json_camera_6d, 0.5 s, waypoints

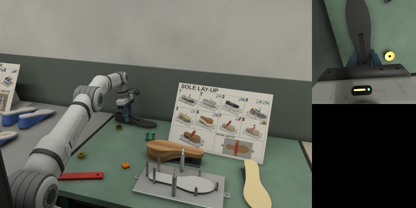R -147 76 1392, 18 94 31, -35 35 -87, 39. Base. Camera 631, 2 -93 -38
{"arm": {"position": [-0.147, 0.076, 1.392], "rotation": [0.917, -0.049, -0.395, -0.354, 0.351, -0.867], "gripper": 0.039}, "base": [0.000, 0.000, 0.000]}

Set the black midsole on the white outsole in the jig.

{"arm": {"position": [-0.122, 0.048, 1.282], "rotation": [0.894, -0.031, -0.447, -0.397, 0.409, -0.822], "gripper": 0.033}, "base": [0.000, 0.000, 0.000]}
